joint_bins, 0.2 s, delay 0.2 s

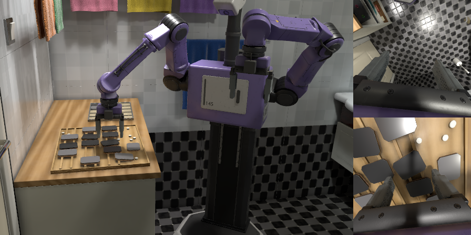R joints 151 -14 -32 119 51 -55 -64, 411 -385 66, 0 -1 -100, -47 88 -1, 80. L joints 152 28 49 84 0 -117 77, 485 172 317, 0 0 -100, 0 100 0, 94. Torso joints 652. Base. Camera 1521 363 597, -87 -36 -33, -39 92 3

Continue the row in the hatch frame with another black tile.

125 132 132 126 126 132 126 217 128 128 128 128 128 128 128 255 128 128 128 128
